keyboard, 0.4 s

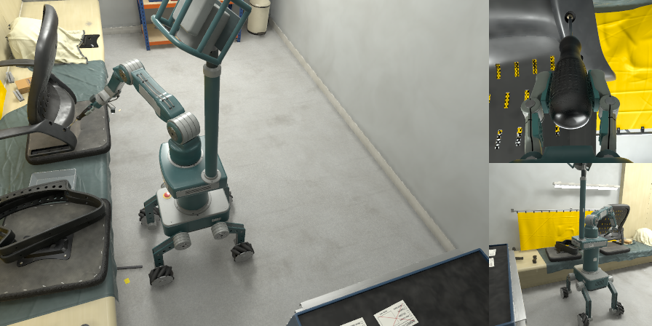R -773 1233 1385, -76 60 -26, 32 -1 -95, 31. Base. Camera 1569, 7 75 65, 100 -9 0

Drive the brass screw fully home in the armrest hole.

> a2 f2 s1 x31
